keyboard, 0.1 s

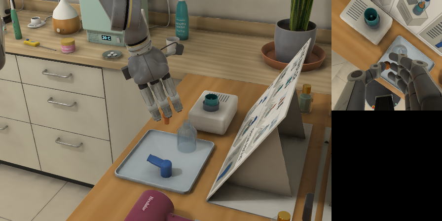R -17 580 996, 32 95 2, 19 -4 -98, 9, tips 0 -14 175, 30 14 177, 0 18 179, -30 14 177. Camera 690, -1 51 86, 100 3 0

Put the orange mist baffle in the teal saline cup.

> d16 r11 w10 x9
